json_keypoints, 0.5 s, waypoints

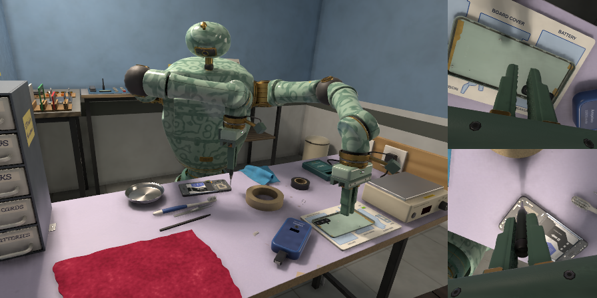R 514 69 91, 1 -1 -100, 91 -42 1, 11. L 711 349 54, 12 2 -99, 53 -85 4, 12. Base. Camera 1282 -34 419, -94 9 -34, 8 100 5
{"right": {"points": [513.1, 70.1, 210.9, 500.3, 75.5, 90.7, 528.6, 62.5, 91.1]}, "left": {"points": [696.7, 345.8, 172.7, 719.9, 335.0, 54.3, 703.0, 362.3, 52.9]}, "base": [0.0, 0.0, 0.000]}

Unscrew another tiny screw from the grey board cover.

{"right": {"points": [513.6, 69.3, 208.2, 505.7, 72.0, 88.1, 524.4, 65.0, 88.3]}, "left": {"points": [696.1, 345.6, 172.4, 719.2, 334.8, 54.1, 702.3, 362.0, 52.6]}, "base": [-0.4, -0.1, 0.001]}
